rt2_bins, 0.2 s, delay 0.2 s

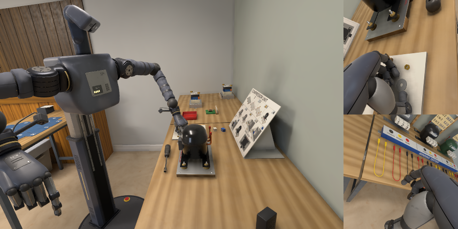R 430 -481 231, 0 0 -100, 100 0 0, 55, tips 15 -1 124, 15 94 125, 6 43 74, -10 40 66, -21 39 59. L 341 375 3, 0 0 -100, -82 57 -1, 18, tips 17 -23 106, 17 -70 107, 6 -44 74, -10 -40 66, -21 -39 60. Base. Camera 873 -628 538, -48 82 -32, 88 48 -8

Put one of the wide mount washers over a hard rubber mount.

0 128 128 128 128 128 128 110 128 128 128 128 128 128 128 128 128 128 128 128 128 128 128 128 128 128 128 128 128 226 128 127 129 128 129 128 128 128 128 128 128 128 128 128 128 128 128 128
